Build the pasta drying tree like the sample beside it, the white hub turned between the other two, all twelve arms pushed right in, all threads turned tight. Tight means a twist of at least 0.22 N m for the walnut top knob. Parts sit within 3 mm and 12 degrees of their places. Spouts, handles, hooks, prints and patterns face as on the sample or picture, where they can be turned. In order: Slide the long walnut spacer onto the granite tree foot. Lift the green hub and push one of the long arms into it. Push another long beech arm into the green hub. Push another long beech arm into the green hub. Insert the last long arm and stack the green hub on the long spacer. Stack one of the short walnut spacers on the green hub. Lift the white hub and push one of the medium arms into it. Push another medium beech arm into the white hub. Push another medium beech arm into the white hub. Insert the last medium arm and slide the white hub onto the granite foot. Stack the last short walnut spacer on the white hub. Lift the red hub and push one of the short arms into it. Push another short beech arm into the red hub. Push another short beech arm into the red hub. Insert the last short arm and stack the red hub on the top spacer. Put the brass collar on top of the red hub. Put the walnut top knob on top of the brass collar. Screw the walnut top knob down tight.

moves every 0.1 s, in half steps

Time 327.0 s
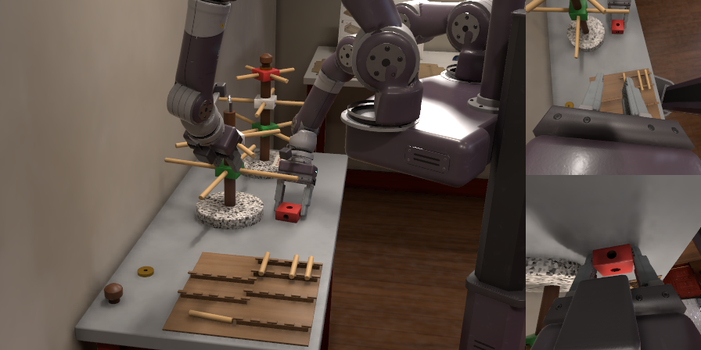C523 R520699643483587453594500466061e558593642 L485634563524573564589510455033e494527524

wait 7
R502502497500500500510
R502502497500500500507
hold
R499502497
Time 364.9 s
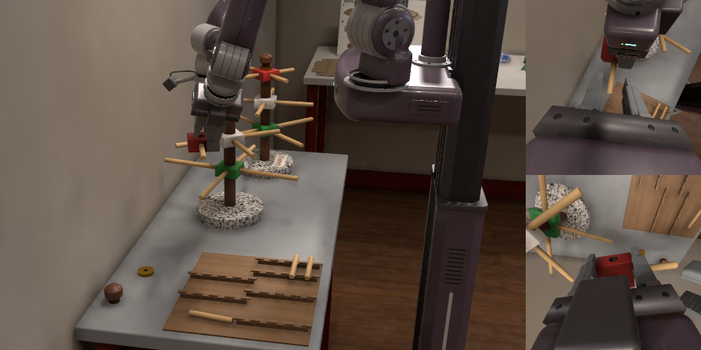C523 R473637601500600500516500401057e515533630 L473623579476579557597519515033e514515558

L502498501500500500500
hold
R503498502500506500500 L508500503
R503498502500528500500 L524512499501504498500
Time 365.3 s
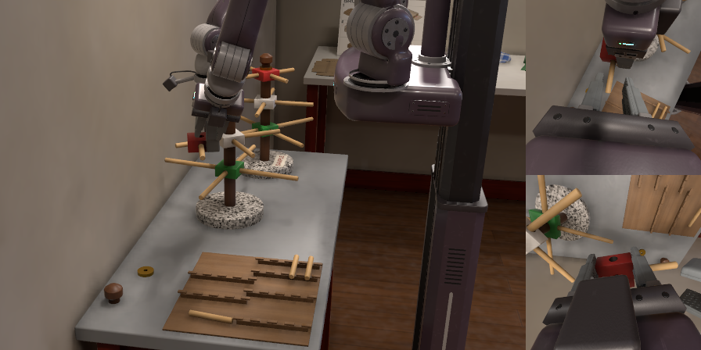C523 R473637601500600500511500401057e515533630 L474624579476578557597519515033e514515558

R502498501500552500500 L545530492503508495490
R502498501500576500500 L572556486505514491500
R502498501502592501500 L591578481506518490500
R502498501502598501500 L594594481509518489500
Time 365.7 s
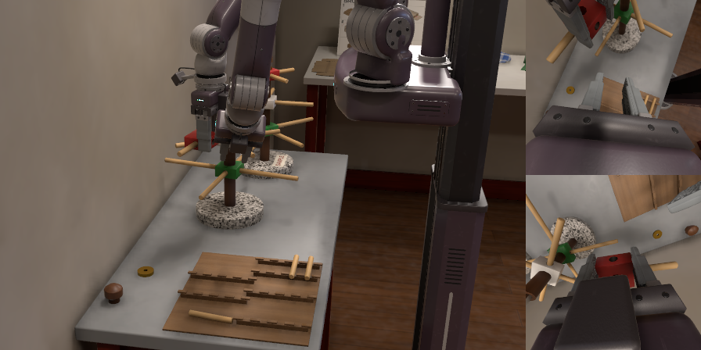C523 R473637601500600501454501411057e515533630 L490637576487576563599513505024e512524550

R503498502500598500500 L590604483507518488500
R503498502500598500500 L587608485505516489500
R502498504500596500500 L581612487504516490500
R503496502502582501500 L575616485503514492500
